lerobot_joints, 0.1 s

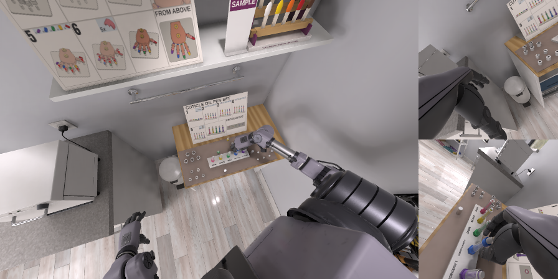R joints -21 37 103 66 -58 -60, 317 -369 119, 0 -2 -100, 55 83 -1, 25, tips 15 27 124, 22 67 125, 5 67 125, -11 40 66, -27 38 59. L joints -31 7 135 12 -68 -11, 300 259 229, 0 0 -100, -97 26 0, 96, tips 15 12 123, 26 -105 124, 5 -106 125, -16 -106 122, -40 -102 103. Torso joints 651. Base. Camera 206 -37 960, 31 -25 -92, -63 -78 0
{"right_j1.pos": -20.7, "right_j2.pos": 37.1, "right_j3.pos": 103.1, "right_j4.pos": 66.1, "right_j5.pos": -57.9, "right_j6.pos": -60.3, "right_grip.pos": 26, "right_thumb_x.pos": 14.7, "right_thumb_y.pos": 26.7, "right_thumb_z.pos": 124.2, "right_index_x.pos": 22.2, "right_index_y.pos": 66.8, "right_index_z.pos": 125.4, "right_middle_x.pos": 5.0, "right_middle_y.pos": 66.6, "right_middle_z.pos": 125.0, "right_ring_x.pos": -11.3, "right_ring_y.pos": 40.0, "right_ring_z.pos": 65.7, "right_little_x.pos": -27.0, "right_little_y.pos": 37.6, "right_little_z.pos": 59.1, "left_j1.pos": -30.9, "left_j2.pos": 6.5, "left_j3.pos": 135.5, "left_j4.pos": 12.3, "left_j5.pos": -67.9, "left_j6.pos": -10.5, "left_grip.pos": 100, "left_thumb_x.pos": 15.0, "left_thumb_y.pos": 12.0, "left_thumb_z.pos": 123.1, "left_index_x.pos": 25.9, "left_index_y.pos": -105.4, "left_index_z.pos": 124.4, "left_middle_x.pos": 5.0, "left_middle_y.pos": -106.2, "left_middle_z.pos": 125.3, "left_ring_x.pos": -16.1, "left_ring_y.pos": -106.3, "left_ring_z.pos": 121.7, "left_little_x.pos": -39.7, "left_little_y.pos": -102.0, "left_little_z.pos": 103.2, "t1.pos": 650.9, "forward.pos": 0.0, "left.pos": 0.0, "turn_left.pos": 0.0}

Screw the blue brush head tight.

{"right_j1.pos": -9.4, "right_j2.pos": 34.7, "right_j3.pos": 94.5, "right_j4.pos": 71.4, "right_j5.pos": -82.0, "right_j6.pos": -89.2, "right_grip.pos": 26, "right_thumb_x.pos": 14.8, "right_thumb_y.pos": 26.4, "right_thumb_z.pos": 124.3, "right_index_x.pos": 22.4, "right_index_y.pos": 67.2, "right_index_z.pos": 125.5, "right_middle_x.pos": 5.0, "right_middle_y.pos": 67.1, "right_middle_z.pos": 125.2, "right_ring_x.pos": -11.4, "right_ring_y.pos": 39.9, "right_ring_z.pos": 65.8, "right_little_x.pos": -27.1, "right_little_y.pos": 37.6, "right_little_z.pos": 59.2, "left_j1.pos": -30.9, "left_j2.pos": 6.7, "left_j3.pos": 135.5, "left_j4.pos": 12.4, "left_j5.pos": -67.9, "left_j6.pos": -10.4, "left_grip.pos": 100, "left_thumb_x.pos": 15.0, "left_thumb_y.pos": 11.9, "left_thumb_z.pos": 123.1, "left_index_x.pos": 25.9, "left_index_y.pos": -105.4, "left_index_z.pos": 124.4, "left_middle_x.pos": 5.0, "left_middle_y.pos": -106.2, "left_middle_z.pos": 125.3, "left_ring_x.pos": -16.1, "left_ring_y.pos": -106.3, "left_ring_z.pos": 121.7, "left_little_x.pos": -39.7, "left_little_y.pos": -102.0, "left_little_z.pos": 103.2, "t1.pos": 650.9, "forward.pos": -0.1, "left.pos": -0.1, "turn_left.pos": 0.0}
